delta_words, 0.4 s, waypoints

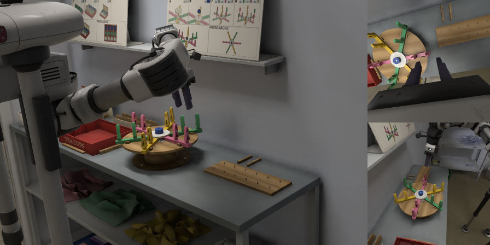R -30 413 1461, 15 98 15, 69 0 -73, 38. Base. Camera 642, -2 31 95, 100 7 0

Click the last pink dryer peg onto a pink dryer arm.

R left 1 up 47 near 95 tipnear 6 tipleft 6 open 21 B499500500
